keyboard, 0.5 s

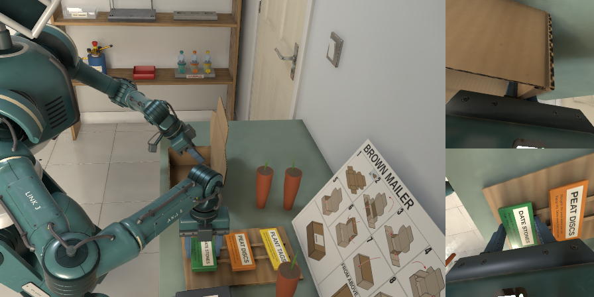R -12 731 657, 0 100 0, 99 0 11, 57. L -37 732 1043, 62 78 7, -13 1 99, 9. Base. Camera 1609, 3 55 83, 100 -5 0

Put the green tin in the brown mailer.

R> a7 r64 w23 x10 L> a3 r34 w3 z37
